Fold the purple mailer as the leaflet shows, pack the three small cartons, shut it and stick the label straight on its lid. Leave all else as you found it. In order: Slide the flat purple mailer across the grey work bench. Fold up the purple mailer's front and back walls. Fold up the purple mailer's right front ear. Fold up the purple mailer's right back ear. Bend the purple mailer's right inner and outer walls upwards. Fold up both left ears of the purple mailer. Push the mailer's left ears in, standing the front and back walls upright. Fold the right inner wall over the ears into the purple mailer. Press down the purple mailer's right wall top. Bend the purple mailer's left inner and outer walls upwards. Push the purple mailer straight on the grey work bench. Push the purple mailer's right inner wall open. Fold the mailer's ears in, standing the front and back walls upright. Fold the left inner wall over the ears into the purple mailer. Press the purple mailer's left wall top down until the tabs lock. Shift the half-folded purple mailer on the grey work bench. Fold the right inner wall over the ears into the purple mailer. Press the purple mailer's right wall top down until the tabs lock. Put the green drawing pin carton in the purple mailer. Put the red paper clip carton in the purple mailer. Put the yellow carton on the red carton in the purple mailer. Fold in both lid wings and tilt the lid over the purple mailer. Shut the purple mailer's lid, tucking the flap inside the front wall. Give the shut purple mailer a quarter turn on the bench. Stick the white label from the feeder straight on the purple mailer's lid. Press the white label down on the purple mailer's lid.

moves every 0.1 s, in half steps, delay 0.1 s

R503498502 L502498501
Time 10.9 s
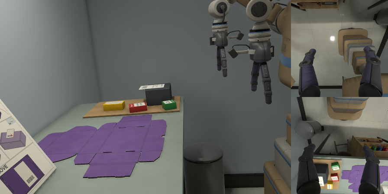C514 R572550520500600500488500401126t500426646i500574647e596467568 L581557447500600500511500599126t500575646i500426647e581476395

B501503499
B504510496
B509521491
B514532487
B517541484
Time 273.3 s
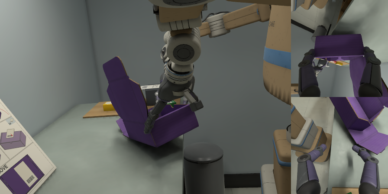C514 R519572492491572431401500513070t500456646i500543647e578507551 L512559418487584553413516453126t500572647i500426646e515483330

R497514491503500499500 L501490532484466487500
R495514490504500501500 L500492536483466489500
R497510491504500501500 L498492537483468489500i500564501e493460598
R499504494 L498494537484468487500e500468591
L498496537484468487500t500476491i500536481
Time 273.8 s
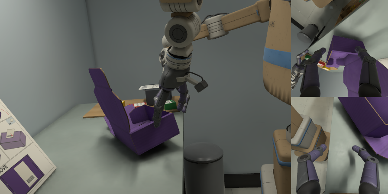C514 R517576490491574433401500513070t500456646i500543647e576508548 L511557426483591537432516428054t500540652i500470651e510473353

L498498537484468487500t500511496i500480498
L498498525488476492500t500525496
Lt500518499
Lt500491498i500492501
Lt500490499i500495500
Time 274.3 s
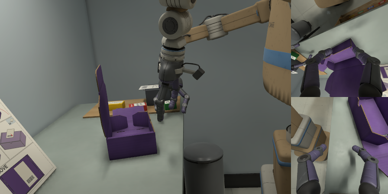C514 R517576490491574433401500513070t500456646i500543647e576509548 L511557434484596522452512413062t500547647i500469647e511469370

L501498498500500500500
L503498499498498499500
R502496497 L502498504497494498500t500501500
L499500516494486494500
L493506529489476491500
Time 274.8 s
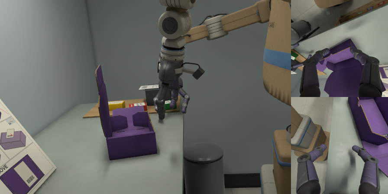C514 R517576490491574433401500513070t500456646i500543647e576509548 L511558434484597521453511412056t500537646i500465647e511469371

L489514538486470488500
L485520541485470490500
L485524538488472492500
L484528532490476493500
L486532525492482495500
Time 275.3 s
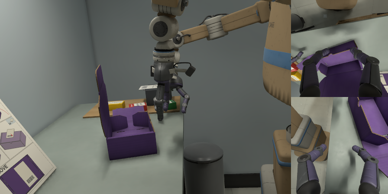C514 R517576490491574433401500513070t500456646i500543647e576509548 L507562443490599507476504403056t500537646i500465647e514473388

L492532516495488497500
L496532509498492499500
L498534503
L498536499
L501534498500500500500
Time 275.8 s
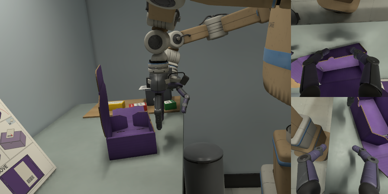C514 R517576490491574433401500513070t500456646i500543647e576509548 L505571447493600501487500401056t500537646i500465647e516480397

L502534497
L504530498
L502526497
L501520498
L502516497
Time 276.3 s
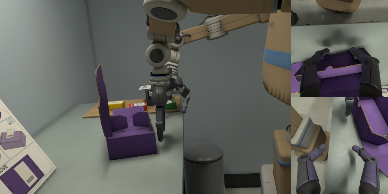C514 R517576490491574433401500513070t500456646i500543647e576509548 L505580447493600501487500401056t500537646i500465647e516486399

L502516497
L501516498
L501516498
hold
hold
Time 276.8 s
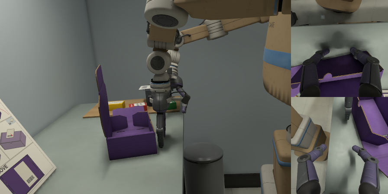C514 R517576490491574433401500513070t500456646i500543647e576509548 L505584448493600501487500401055t500537646i500465646e516489399

L501506496
Li500498501
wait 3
R501496496
Li500497501
hold
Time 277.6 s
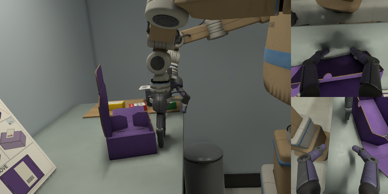C514 R517576490491574433401500513070t500456646i500543647e575509548 L505584448493600501487500401055t500537646i500465646e516489399

R501498498 Li500497502
hold
R503488499 L502494497
R506464502 L505468496e500474500
R508446503 L509434501501500503500i500497501e506454499
R509438504 L513404509501498506500i500501499e510438499
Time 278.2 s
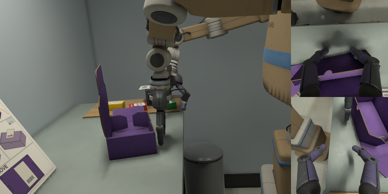C514 R517572490491574433401500513070t500456646i500543647e576507549 L505580447493600501487500401058t500537646i500462648e516488399

R501440506 L501406517500498507500e520442510
R488442511 L471422526501498510500i500502499
R476452515501500498500 L443454529500498512500
R466460516 L425484530501498513500
R460464517 L429510525501500513500
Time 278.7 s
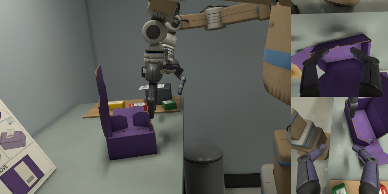C514 R513558494491574434401500513070t500456646i500543647e574498548 L495563455484599502489500401057t500537646i500464647e522476404

R459466516 L449534517501500510500
R465470513 L470550509
R484482506 L493560500502500504500
L513554494502502501500
L531536489501502496500
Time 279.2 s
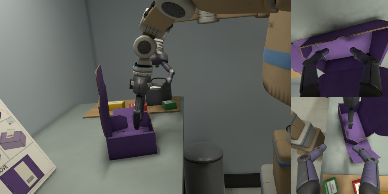C514 R506552497491574434401500513070t500456646i500543647e568492542 L488574457480598502488500401057t500537646i500464647e524485410

L543516485500500493500
L549506484501500491500
L550500482499500490500
L550498482499500490500
R502498497 L550498485499500490500e494490491
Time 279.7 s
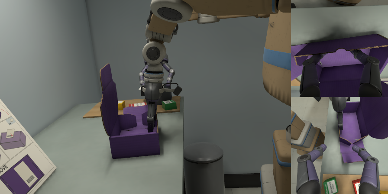C514 R506552497491574434401500513070t500456646i500543647e568492542 L499578455487599502488500401057t500537646i500464647e521486405

L549498484499500490500e498492492
L543496485498500492500e495498492
L538498486498500492500e494504494
L528494490499500494500
L525500490499500494500
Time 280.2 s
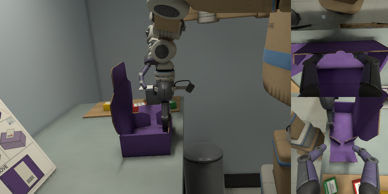C514 R506552498491574434401500513070t500456646i500543647e568492542 L510577452494600501488500401057t500537646i500464647e519484402

L522500493499500494500
L513498494
L508498495
hold
hold
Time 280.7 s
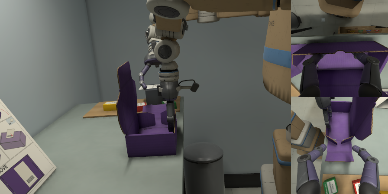C514 R506553497491574434401500513070t500456646i500543647e567491541 L513578451497600500488500401057t500537646i500464647e518485402

hold
hold
L502496497
R506498494 L502496494
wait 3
R504518491 L475498491
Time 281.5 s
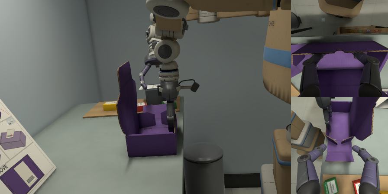C514 R506553497491575434401500513070t500456646i500543647e568492542 L513578450497600500488500401057t500537646i500464647e518484401

R501540484 L445500486501500503500
R498550482500498500500 L431500481
R499550483 L431500481499500504500
R499550483 L437502483501500506500
R500548481500500500500 L448508488
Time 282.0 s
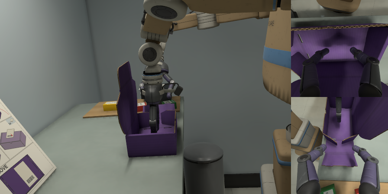C514 R505564494492574434401500512070t500456646i500543647e566497540 L499578447495600500488500401057t500537646i500464647e517485399

R499540483 L466520490
R501528484 L487528494
R502522482 L499528497
R501520479 L504520498
R501520477 L503512495
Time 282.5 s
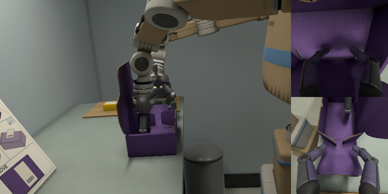C514 R505573490492574433401500512070t500456646i500543647e564503536 L493584446494600501488500401056t500537646i500465646e517490400

R499518476
R497512467
R497506460
R497502457
R498502456
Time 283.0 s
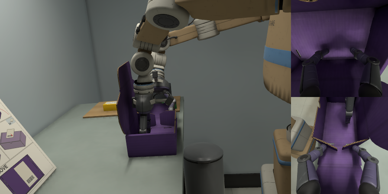C514 R504577482492574434401500512070t500457646i500543647e562507532 L493584446493600501488500401056t500537646i500464646e517490400

R497500453
R496500452
R496498452 Lt500499501
R497498460 Li500499502
R502496489
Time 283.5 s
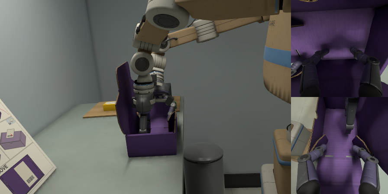C514 R502578472492574434401500512068t500457646i500542647e561509528 L493584446493600501488500401056t500537646i500464646e517490400

R507496526t500498500
R509494549e510490525
R509488551e509486527
R511472545501498503500
R515450539501494506500t500506500i500494500
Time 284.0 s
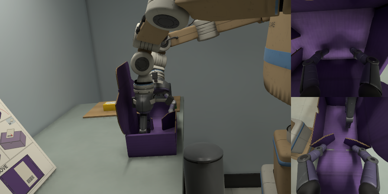C514 R504576480492574434401500512070t500456646i500543647e562508532 L493584446493600501488500401056t500536646i500464647e516490400

R523424531507482514500t500512500i500488500
R527408527512470525500t500512500i500488500
R526416529516462534500t500512500i500488500
R523436534517456540500t500505500i500496500
R518460538519452541500t500513497i500480495
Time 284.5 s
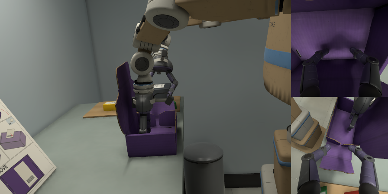C514 R509558489490578439403479489043t500470646i500530647e569497543 L493584446493600501488500401056t500536646i500464647e516490400

R516474541519452541500t500504500i500495500 Lt500500499
R513484542519454541500t500504500i500496500
R512488544519454541500t500510497i500486496e529472526
R511492545518454543500t500499501i500501501 L503512495
R509494544518454543500t500498501i500503501
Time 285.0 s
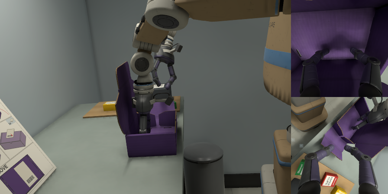C514 R512553501483583447430452447018t500481644i500516644e576489550 L493584446494600502488501401056t500537645i500465646e516490399

R509494544520454542500 Lt500499501i500498501
R509494544520454542500
R508494539516460537500
R508496532512468529500
R506496523510476521500
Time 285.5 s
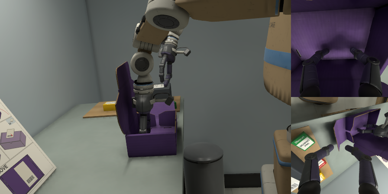C514 R514552512473583451475445420030t500476646i500523646e586486557 L493584446493600501488501401056t500537646i500464646e516490400

R505496515507484514500
R503498507505490508500 Lt500499501i500498502
R502498501502496504500
hold
hold
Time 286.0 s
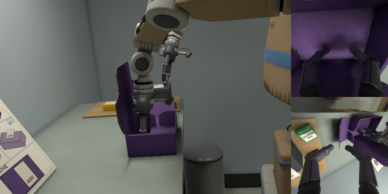C514 R514552516470582452490447416030t500476646i500523646e590486559 L493584446493600501488500401056t500537646i500464647e516490400

R501498498
Li500497501
hold
Lt500499500
R499496497
R498496499
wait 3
R477530480486496500500t500495500i500505500
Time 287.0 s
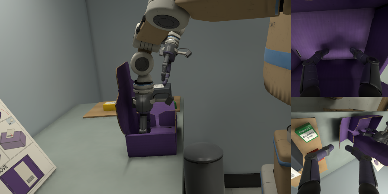C514 R514552516470582452490447416030t500476646i500523646e589486559 L493584446493600501488500401056t500536646i500464646e516490400

R452562464471494500500
R450576463474496500500
R462568470484498502500
R472562470
R480554468
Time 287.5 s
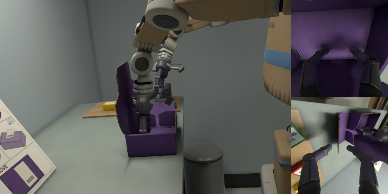C514 R505566509473573438492434425039t500472646i500527646e579497553 L493584446494600501488500401056t500536646i500464646e516490400

R488540456 Lt500500499
R493518448 Lt500500499
R498496444 Lt500500501i500497502
R502482446e494492494 Lt500499501
R502474446
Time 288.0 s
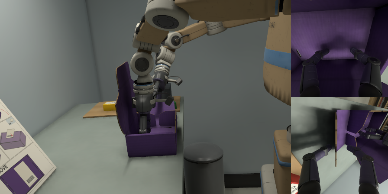C514 R502574497472573437492433426040t500471646i500528646e575502549 L493584446494600502488501401056t500537646i500464646e516490400

R499472447
R498478441
R496484440
R495492437t500501500
R496494447
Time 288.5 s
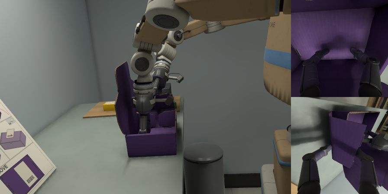C514 R501569485472573438492434426040t500471646i500528646e572501546 L493584446493600502488501401056t500537646i500464647e516490400

R500492488
R506486538t500503499i500495499 Li500496501
R513468568501498498500t500507499i500489498
R516450577504498498500t500501500i500500501
R518452586505498496500i500503501
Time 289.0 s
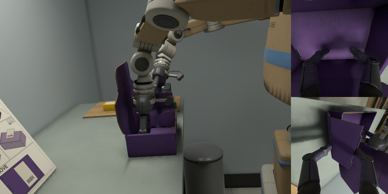C514 R502566486472573438492434425036t500472645i500525646e573499547 L493584446494600501488501401056t500537646i500464646e516490400

R517468587
R515492584502498497500
R511510571
R508524543499498497500 Li500496502
R505528522
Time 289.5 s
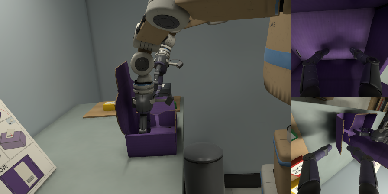C514 R506561508475575439492436424039t500472646i500527647e579494553 L493584446493600501488501401056t500536646i500464646e516490400

R503524507
R502516504
R502508501
hold
R502500497
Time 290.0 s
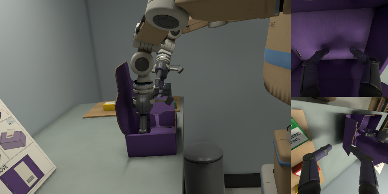C514 R506566511476575439492435424039t500472646i500528647e578496552 L493584446493600502488501401056t500536646i500464647e516490400

hold
R501498498
hold
R501500496
R501520484494500498500
R500538471487500498500
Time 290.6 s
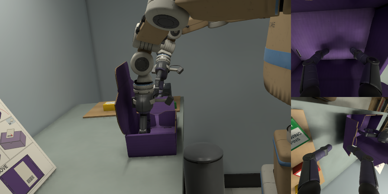C514 R506567511476575439492435424039t500472646i500528647e578496552 L493584446494600502488501401056t500536646i500464647e516490400

R498532456484498499500
R496514445483498501500e487524487
R495500435483498501500
R495496435483500501500
R494492436487500501500 Li500495501
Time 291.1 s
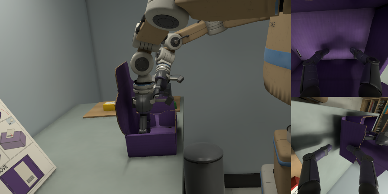C514 R505573500478566429492426433039t500472646i500528647e575503549 L493584446494600502488501401056t500536646i500464647e516490400

R494490436492500502500i500501500
R494486439500500500500
R494484443506500499500
R494484446510500499500 Lt500501500
R495488449510500499500
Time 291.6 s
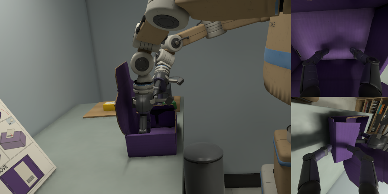C514 R503570485478563426492423437040t500471646i500528646e573506546 L493584446493600501488501401056t500536646i500464646e516490400

R497496465507500500500t500506499i500491498
R499504483507500500500
R501508496t500506499
R503510499t500505499i500494499 Lt500500501i500495502
R502510501503500499500t500504499i500495499
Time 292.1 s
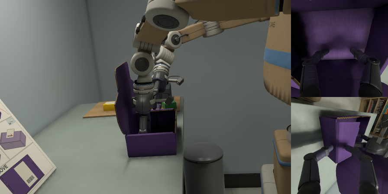C514 R502570478478568430492427432029t500476645i500522645e570505543 L493584446493600502488501401056t500537646i500464646e516490400

R502512501t500503500i500494499
R500514500507500500500i500494499
R503516499513500499500
R503514499i500493499
R503514499t500501500
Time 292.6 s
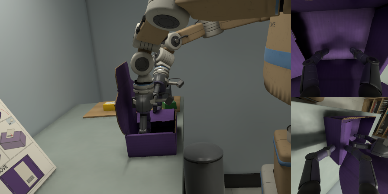C514 R502573479478571434492431428023t500481644i500520645e569505542 L493584446493600501488501401056t500536646i500464647e516490400

R502514501
R503512499t500503500i500492498
R502506497506500499500t500504499i500490497
R502502494511500498500t500504499i500488496 Lt500501500
R503500492513500499500t500504499i500486496
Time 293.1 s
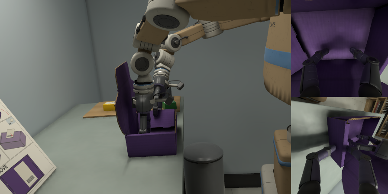C514 R502576479478573435492433427020t500483644i500519645e568505541 L493584446493600501488501401056t500536646i500464647e516490400

R501498491516500498500i500490497
R500500488521500497500t500501500i500498500
R500502486529500495500t500499500i500503501 L503512495
R501506484534500496500t500498500i500506501
R501506484534500496500t500500499i500501500
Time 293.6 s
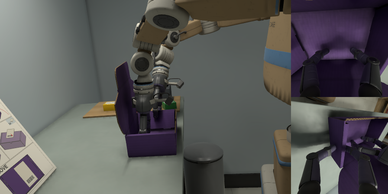C514 R502576478480583448490446416018t500483644i500518645e564501537 L493584446494600502488501401056t500537646i500464647e516490400

R500508486531500496500t500499500i500501500
R500510488531500496500t500499500i500501499
R500512488528500497500
R502512489528500497500t500499500i500501499
R501512491528500497500 Li500494501
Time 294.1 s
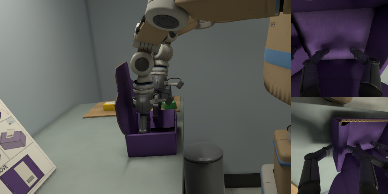C514 R502579476483595473489471405029t500478644i500523645e557495524 L493584446494600502488501401056t500537646i500464647e516490400

R501514491529500495500t500499501i500499501 Lt500501501
R502516494534500496500t500509498i500486497
R503514495535500497500t500519494i500473490 Lt500501501
R502508497525500498500t500524490i500468485
Rt500515494i500483493
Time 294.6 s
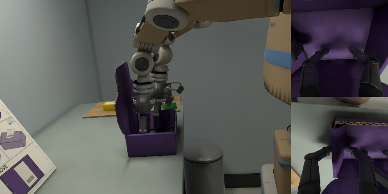C514 R502583476486599500488498401019t500480644i500516643e552493506 L493584446494600501488501401056t500536646i500463646e516490400

R501500491t500510497i500501503 Li500495502
Rt500506499i500508506
Rt500504500i500511506
Rt500502500i500510504
Rt500501500i500507502
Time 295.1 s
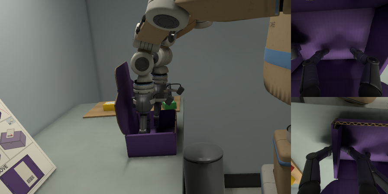C514 R502583476486599504488503401012t500482644i500511644e551493502 L493584446493600501488500401056t500537646i500464647e516490400

hold
Rt500501500i500503501
hold
Rt500501500i500502500
Rt500501500i500501500
